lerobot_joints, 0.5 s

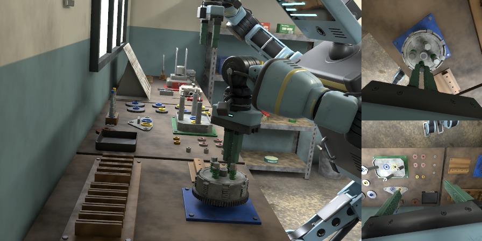R joints 169 49 -97 93 -59 114 -131, 458 -295 362, 0 0 -100, 0 100 0, 110. L joints 124 38 -79 97 92 -100 -89, 545 185 122, 0 -2 -100, 52 -85 1, 12. Torso joints 289. Base. Camera 946 1064 434, -28 -93 -24, -96 27 8
{"right_j1.pos": 168.5, "right_j2.pos": 49.0, "right_j3.pos": -96.9, "right_j4.pos": 92.6, "right_j5.pos": -58.5, "right_j6.pos": 114.4, "right_j7.pos": -131.2, "right_grip.pos": 100, "left_j1.pos": 124.4, "left_j2.pos": 37.5, "left_j3.pos": -78.7, "left_j4.pos": 96.7, "left_j5.pos": 91.7, "left_j6.pos": -100.5, "left_j7.pos": -89.0, "left_grip.pos": 11, "t1.pos": 289.0, "forward.pos": 0.0, "left.pos": 0.0, "turn_left.pos": 0.0}

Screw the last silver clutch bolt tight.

{"right_j1.pos": 168.5, "right_j2.pos": 49.0, "right_j3.pos": -96.9, "right_j4.pos": 92.6, "right_j5.pos": -58.5, "right_j6.pos": 114.4, "right_j7.pos": -131.2, "right_grip.pos": 100, "left_j1.pos": 124.3, "left_j2.pos": 37.8, "left_j3.pos": -78.5, "left_j4.pos": 97.1, "left_j5.pos": 91.6, "left_j6.pos": -100.1, "left_j7.pos": -89.4, "left_grip.pos": 23, "t1.pos": 288.9, "forward.pos": 0.0, "left.pos": 0.0, "turn_left.pos": 0.0}
